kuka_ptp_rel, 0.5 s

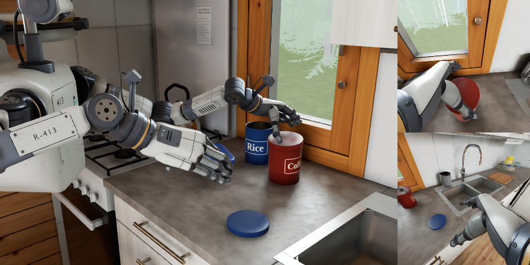R joints 80 87 -68 130 76 -47 71, 438 -193 238, 22 56 -80, 97 -19 13, 96, tips 15 -12 123, 21 103 125, 4 106 126, -12 107 122, -28 104 103. L joints 56 23 -30 73 2 -76 86, 676 250 162, 54 -18 -82, -50 -85 -15, 96, tips 14 21 118, 21 -117 117, 4 -118 119, -12 -117 115, -28 -115 94. Torso joints 622. Camera 507 -868 534, -9 94 -32, 100 9 -2

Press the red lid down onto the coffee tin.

L: PTP_REL {A1 -0.79, A2 0.45, A3 0.40, A4 1.55, A5 0.05, A6 -0.18, A7 0.43}
L: GRIP(91.2)
L: SET_thumb({thumb_x 0.9, thumb_y -18.4, thumb_z 7.6})
L: SET_index({index_x 0.0, index_y 21.5, index_z 8.1})
L: SET_middle({middle_x 0.0, middle_y 20.8, middle_z 6.2})
L: SET_ring({ring_x 0.0, ring_y 18.9, ring_z 6.8})
L: SET_little({little_x -0.1, little_y 17.0, little_z 12.1})
